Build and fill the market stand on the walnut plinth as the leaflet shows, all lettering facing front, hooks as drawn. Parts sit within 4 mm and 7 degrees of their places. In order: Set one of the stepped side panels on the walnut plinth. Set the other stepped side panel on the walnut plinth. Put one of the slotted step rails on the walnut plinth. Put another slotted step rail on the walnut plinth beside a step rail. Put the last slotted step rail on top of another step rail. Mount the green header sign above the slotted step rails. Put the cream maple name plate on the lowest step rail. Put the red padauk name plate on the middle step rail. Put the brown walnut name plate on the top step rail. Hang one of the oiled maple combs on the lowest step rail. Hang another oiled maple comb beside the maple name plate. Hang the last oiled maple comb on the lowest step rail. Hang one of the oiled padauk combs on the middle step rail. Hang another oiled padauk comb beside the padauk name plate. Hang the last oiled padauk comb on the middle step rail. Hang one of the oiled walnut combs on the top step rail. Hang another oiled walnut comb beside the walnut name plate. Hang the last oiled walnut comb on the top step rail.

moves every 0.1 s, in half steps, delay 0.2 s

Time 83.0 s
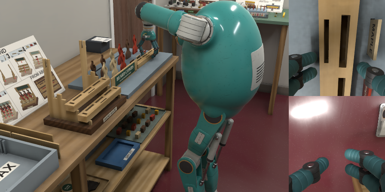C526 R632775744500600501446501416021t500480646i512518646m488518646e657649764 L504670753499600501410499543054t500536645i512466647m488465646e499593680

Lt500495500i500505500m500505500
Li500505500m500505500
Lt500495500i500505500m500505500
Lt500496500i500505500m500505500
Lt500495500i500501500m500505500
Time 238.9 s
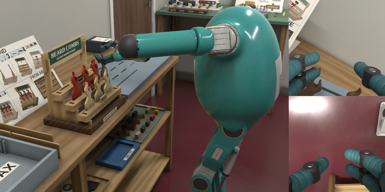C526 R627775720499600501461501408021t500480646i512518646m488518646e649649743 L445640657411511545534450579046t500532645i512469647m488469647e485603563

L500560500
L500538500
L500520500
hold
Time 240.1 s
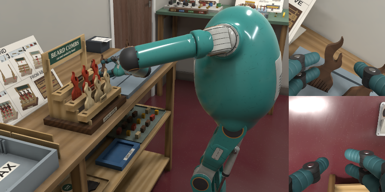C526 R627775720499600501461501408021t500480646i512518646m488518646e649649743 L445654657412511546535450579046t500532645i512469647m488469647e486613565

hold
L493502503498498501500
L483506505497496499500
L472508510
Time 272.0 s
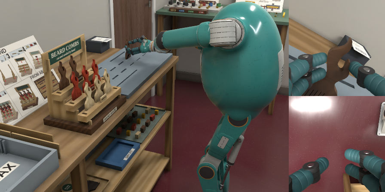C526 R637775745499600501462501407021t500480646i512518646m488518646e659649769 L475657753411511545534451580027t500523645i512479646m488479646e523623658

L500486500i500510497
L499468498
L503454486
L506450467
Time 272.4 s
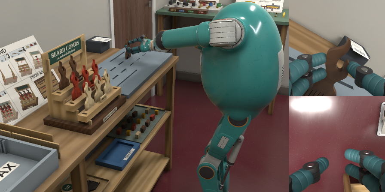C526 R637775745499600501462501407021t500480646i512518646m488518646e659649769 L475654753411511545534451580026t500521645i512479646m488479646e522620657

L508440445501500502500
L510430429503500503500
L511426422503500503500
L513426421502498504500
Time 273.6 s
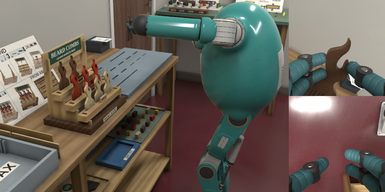C526 R637775745499600501462501407021t500480646i512518646m488518646e659649769 L479612705411504545538449578025t500521645i512479646m488479646e497593614

L459482400504500505500
L458484403504500505500
L458486403504500505500
L457484401504500505500
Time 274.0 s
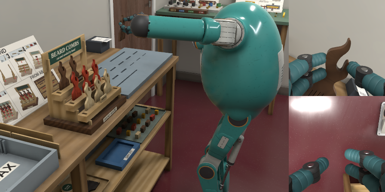C526 R637775745499600501462501407021t500480646i512518646m488518646e659649769 L471607683411499546540448576025t500521645i512479646m488479646e497588589

L457484401504498505500
L457484401502498506500
L457486401504500505500
L457484401504502505500
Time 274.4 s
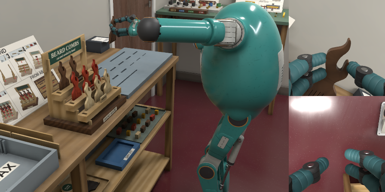C526 R637775745499600501462501407021t500480646i512518646m488518646e659649769 L461603661411494545541448575025t500521645i512479646m488479646e506585564

L457484401504500505500
L457484401
L457484401503500503500
L457484401504500505500
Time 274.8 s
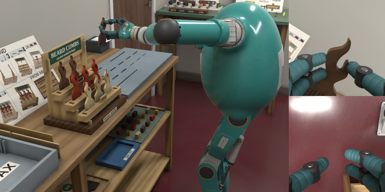C526 R637775745499600501462501407021t500480646i512518646m488518646e659649769 L452600640411490545543447573025t500521645i512479646m488479646e521582545

L458492403504500505500
L458502405502500506500
L464532418502500506500
L472566438
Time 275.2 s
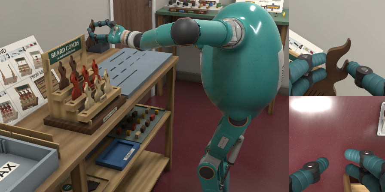C526 R637775745499600501462501407021t500480646i512518646m488518646e659649769 L442598618412486545546447572025t500521645i512479646m488479646e534579535

L484588467e479522507
L494590490e469526513
L497568499e471526514
L500546500e480518510
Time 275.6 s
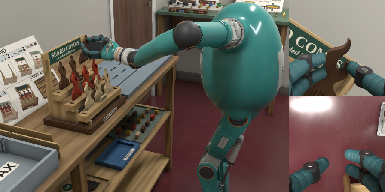C526 R637775745499600501462501407021t500480646i512518646m488518646e659649769 L438614609412484546546447571025t500521645i512479646m488479646e531583536

L502524499
hold
hold
hold
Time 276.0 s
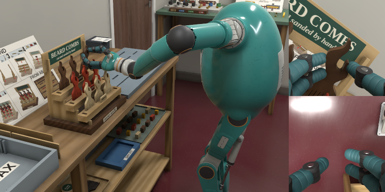C526 R637775745499600501462501407021t500480646i512518646m488518646e659649768 L438621609412484545546447571025t500521645i512479646m488479646e528586537

hold
hold
L498498501
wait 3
L500506500502498499500
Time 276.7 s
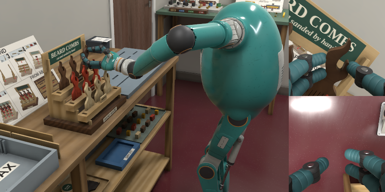C526 R637775745499600501462501407021t500480646i512518646m488518646e659649768 L438621609412484545546447571025t500521645i512479646m488479646e528586537

L502512499t500488497m500511497
L504512498501498497500
L506508498
L506504498
L504504498497500499500
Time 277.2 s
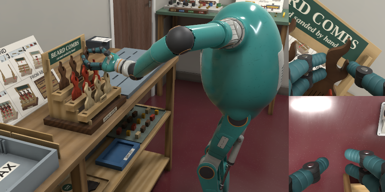C526 R637775745499600501462501407021t500480646i512518646m488518646e659649768 L439623609411485544545446571025t500522646i512479646m488479646e528587538

L492502501494500490500
L482498508489498479500
L478496515482498477500
L484498519476498479500t500489496i500509497m500510497
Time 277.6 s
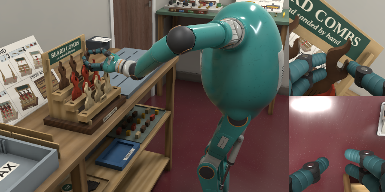C526 R637775745499600501462501407021t500480646i512518646m488518646e659649768 L438624609411491544541446573025t500521646i512479646m488479646e529585537

L492502512484500487500i500508497m500509497
hold
hold
hold
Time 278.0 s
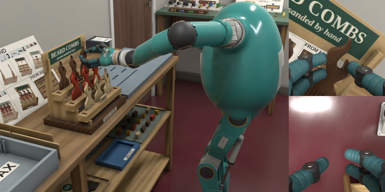C526 R637775745499600501462501407021t500480646i512518646m488518646e659649768 L435624612410507543535451580025t500522646i512479646m488479646e529582538

L498506501499500498500t500492497i500506498m500507497
L496512502498502496500
L496516502498502496500
L496514502498502496500t500493498i500505499m500506499
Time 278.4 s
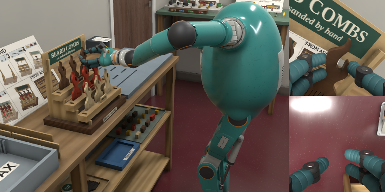C526 R637775745499600501462501407021t500480646i512518646m488518646e659649768 L434625612410509544534451580026t500522646i512479646m488479646e529583538

L498510501t500498500i500502500m500502500
Lt500501500i500499500m500499500
Lt500502500i500498500m500498500
Lt500503500i500497500m500497500
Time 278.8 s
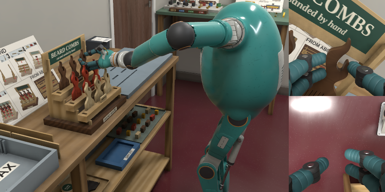C526 R637775745499600501462501407021t500480646i512518646m488518646e659649768 L434627613411510545534451580028t500523646i512478646m488478646e528583538

Lt500504500i500496500m500496500
Lt500507500i500494500m500494500
Li500495500m500495500
Li500496500
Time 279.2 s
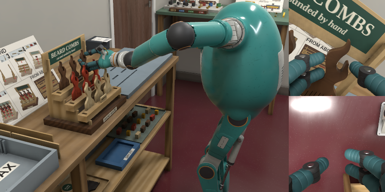C526 R637775745499600501462501407021t500480646i512518646m488518646e659649768 L434627613411510544534451580037t500528646i512474646m488474646e528583538

Lm500498500
L502498499
L513494495
L526486489t500504499i500496500m500496500
L541470483t500507499i500492500m500492500
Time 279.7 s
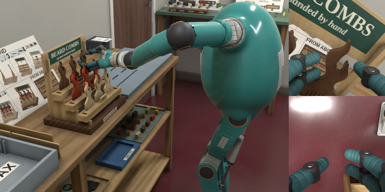C526 R637775745499600501462501407021t500480646i512518646m488518646e659649768 L435627612411510544534451580044t500531646i512470646m488470646e529583537

L550452479
L556436479t500504500
L558430478
L560428477
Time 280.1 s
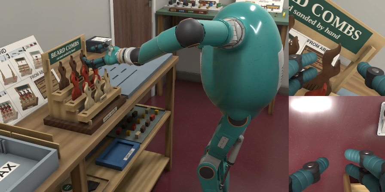C526 R637775745499600501462501407021t500480646i512518646m488518646e659649768 L444619608411511544534451580057t500538645i512464646m488464646e541577532

L560430477
L557440476
L554454478e582488490
L541480483
